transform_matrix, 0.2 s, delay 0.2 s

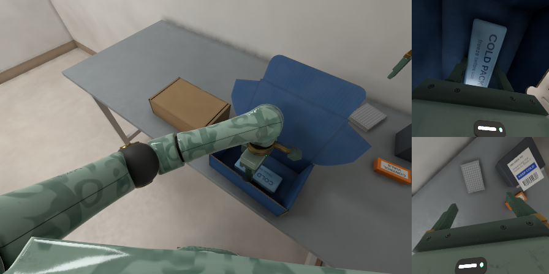R 586 -532 211, 16 -20 -97, -81 -59 -1, 109. L 390 -126 21, -9 -11 -99, -82 58 1, 58. Base. Camera 144 6 544, 56 5 -83, 9 -100 0
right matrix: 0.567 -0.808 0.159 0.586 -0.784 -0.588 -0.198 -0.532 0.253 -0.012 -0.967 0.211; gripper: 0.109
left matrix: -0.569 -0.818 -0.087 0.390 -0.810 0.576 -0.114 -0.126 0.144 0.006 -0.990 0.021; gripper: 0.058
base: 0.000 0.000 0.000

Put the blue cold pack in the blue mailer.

right matrix: 0.567 -0.808 0.159 0.586 -0.784 -0.589 -0.198 -0.532 0.253 -0.012 -0.967 0.212
left matrix: -0.569 -0.817 -0.088 0.390 -0.809 0.576 -0.115 -0.126 0.145 0.006 -0.989 0.019; gripper: 0.073
